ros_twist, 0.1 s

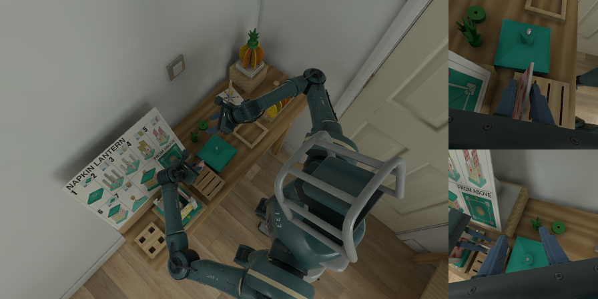R 480 -212 256, 65 18 -74, 27 -96 0, 50. L 483 -68 110, -17 -59 -79, -96 27 0, 22. Base. Camera 205 239 1247, 17 -35 -92, -90 -44 1

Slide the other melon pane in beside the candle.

right_twist: {linear: {x: 0.000, y: 0.000, z: 0.000}, angular: {x: 0.00, y: 0.00, z: 0.00}}
right_gripper: {position: 0.050}
left_twist: {linear: {x: 0.000, y: 0.000, z: 0.000}, angular: {x: 0.00, y: 0.00, z: 0.00}}
left_gripper: {position: 0.000}
cmd_vel: {linear: {x: 0.000, y: 0.000}, angular: {z: 0.00}}
